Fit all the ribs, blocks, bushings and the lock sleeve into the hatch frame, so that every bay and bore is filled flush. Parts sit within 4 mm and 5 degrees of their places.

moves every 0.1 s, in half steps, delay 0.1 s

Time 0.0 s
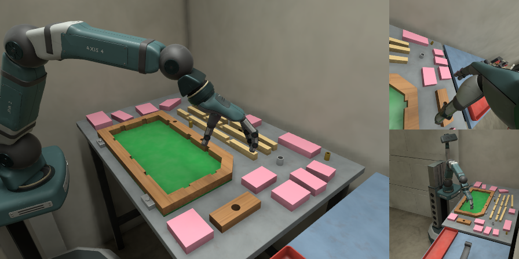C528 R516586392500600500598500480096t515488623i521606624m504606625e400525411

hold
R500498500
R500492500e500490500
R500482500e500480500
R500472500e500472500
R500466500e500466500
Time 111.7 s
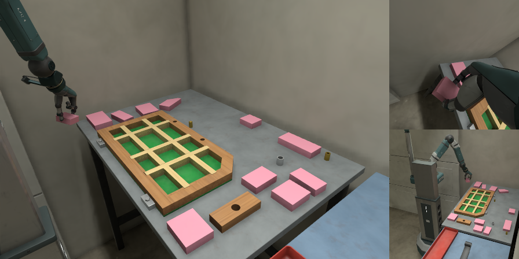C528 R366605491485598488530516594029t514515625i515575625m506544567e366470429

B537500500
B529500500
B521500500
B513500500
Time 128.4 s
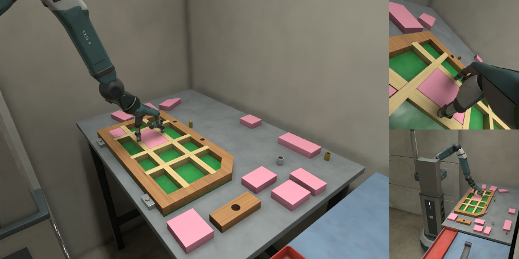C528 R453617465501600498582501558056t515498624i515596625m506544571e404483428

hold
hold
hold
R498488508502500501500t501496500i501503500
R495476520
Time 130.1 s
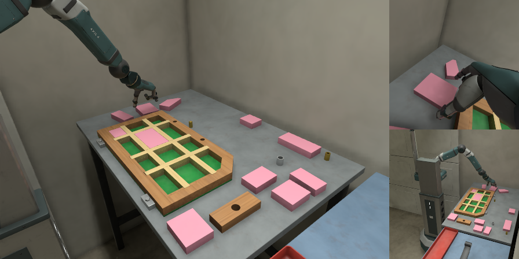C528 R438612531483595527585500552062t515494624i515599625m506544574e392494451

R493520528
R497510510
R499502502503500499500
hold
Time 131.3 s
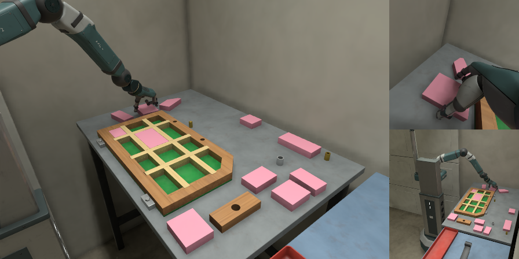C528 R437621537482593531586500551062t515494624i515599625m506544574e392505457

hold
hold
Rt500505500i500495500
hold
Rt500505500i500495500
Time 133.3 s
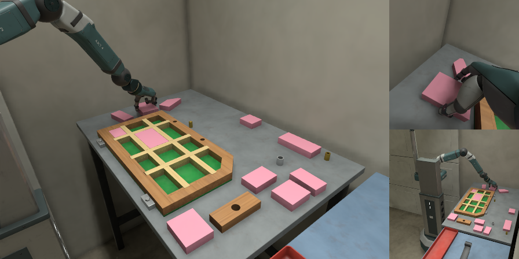C528 R437619537482593531586500551050t515502624i515589626m506544567e392504456

R478424485493490497500
R457428475486480493500
R431450458478468490500
R411476444474458485500
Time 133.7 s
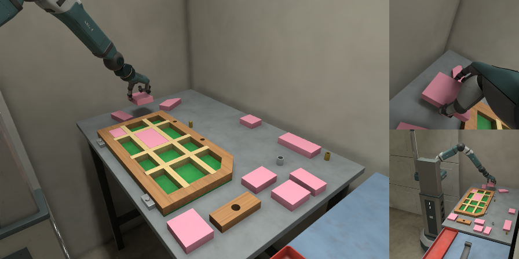C528 R430603532483596522580500560050t515502624i515589626m506544567e387490451

R402492440472454484500
R405498444473454487500
R422500454478462490500
R445502467486472493500
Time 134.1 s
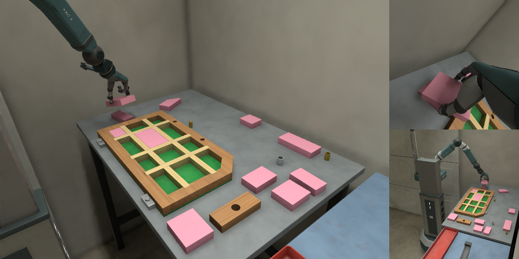C528 R411602519490600499556506582050t515502624i515589626m506544567e379479447

R468502483491484496500
hold
R496500500497498501500
R497500501
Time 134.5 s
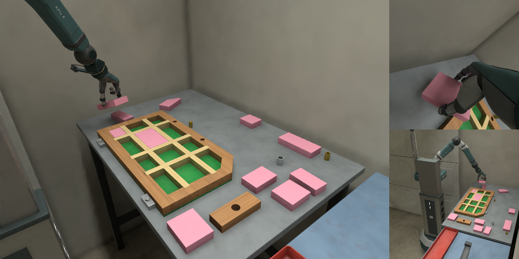C528 R406602515493600493548509587050t515502624i515589626m506544567e375476445

hold
hold
hold
B495500494
B487500482
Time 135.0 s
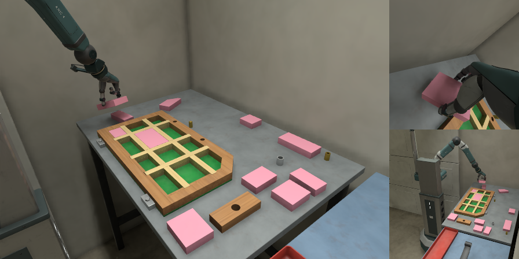C528 R405602515493599492548510587050t515502624i515589626m506544567e375476445

B478501468
R504498495 B470501457
B463502448
R501500498 B457502439
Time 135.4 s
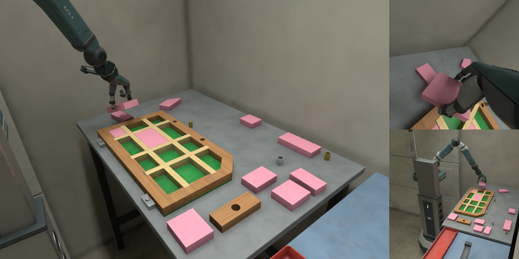C528 R422602503493599493555510583050t515502624i515589626m506544567e386476436

B452503432
B449503428
B447504425
B447504425
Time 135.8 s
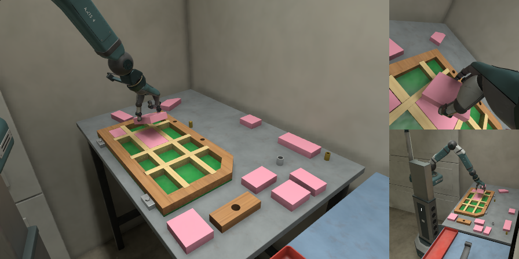C528 R457602469491599494571510570050t515502624i515589626m506544567e407476411

B448504428
B451503432
B455503437
B460502445
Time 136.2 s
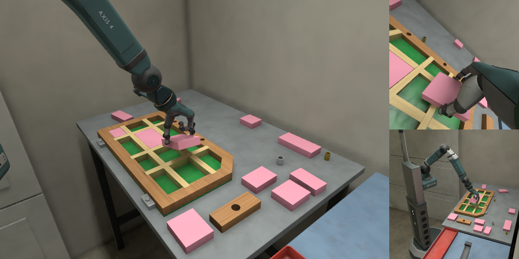C528 R485602425490599497585510552050t515502624i515589626m506544567e425476379

B467502455
B475501466
R499500502t501506501i500495500 B484501478
B493501490
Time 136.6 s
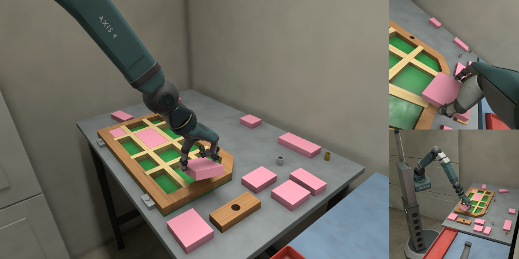C528 R498602392490599498591510540050t515502624i515589626m506544567e432476356

R498500504
hold
hold
hold
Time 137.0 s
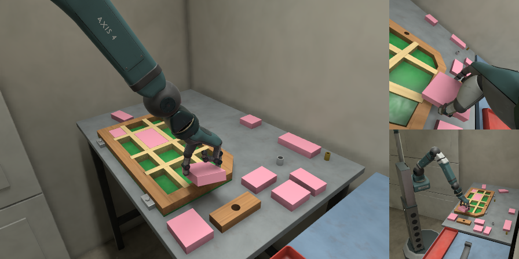C528 R499602390490599498592510538050t516502625i515590625m506544567e432476354

R497500507500498500500 B500500500
R491500520500496500500
R478500545500490500500
R467500573500484500500
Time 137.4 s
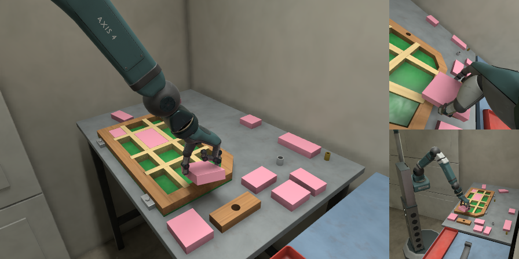C528 R498602391490599498591510540050t516502625i515590625m506544567e432476355

R458502593500480500500
R454506602500478500500
R460516583500482500500
R472524560500488500500
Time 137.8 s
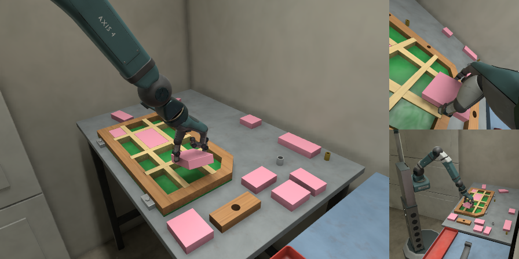C528 R490603409490599496585510552050t516502625i515590625m506544567e429477363

R483520532
R493508514501498498500
hold
hold
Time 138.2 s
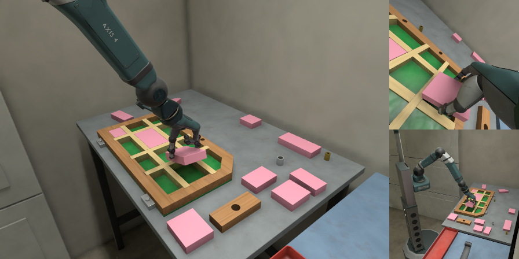C528 R487606417490599496581510557050t516502625i515590625m506544567e429480368

R500500500500500500500
Rt499506500
R500502500
R500510500
R500518500499500502500
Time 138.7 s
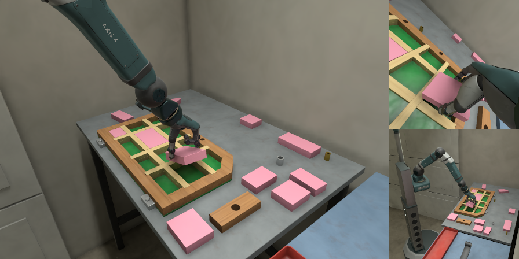C528 R487607417491599496581510557049t515502624i515590625m506544567e429480368

R501518498
R503516495
R505518489498500499500
R506518487
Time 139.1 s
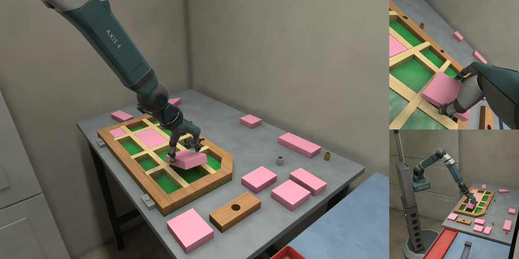C528 R487610417490599496581511557049t515502624i515590625m506544567e430483369

R505514489
R503512493498498499500
R503510495
R503508495
